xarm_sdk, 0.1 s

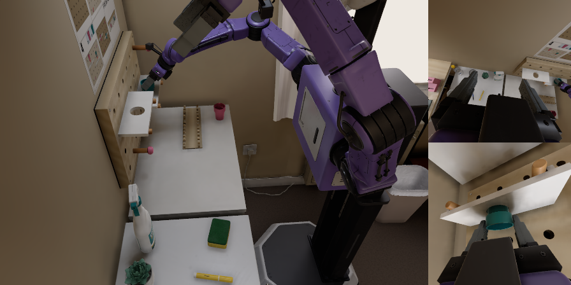R 681 -434 1020, 65 -17 -74, 26 96 1, 57. L 491 185 1484, 71 0 -71, 0 -100 0, 94. Base. Camera 465 750 1723, -4 -74 -67, -100 6 -2
right.set_servo_cartesian([681.3, -433.7, 1020.5, 179.1, 42.3, 164.1])
right.set_gripper_position(515)
left.set_servo_cartesian([490.8, 184.7, 1483.9, -179.9, -45.1, -0.2])
left.set_gripper_position(850)
base.move(0.0, 0.0, 0.0)

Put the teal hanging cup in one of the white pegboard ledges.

right.set_servo_cartesian([681.4, -433.8, 1005.3, 179.1, 42.4, 164.2])
right.set_gripper_position(424)
left.set_servo_cartesian([490.8, 185.2, 1483.9, -179.9, -45.1, -0.2])
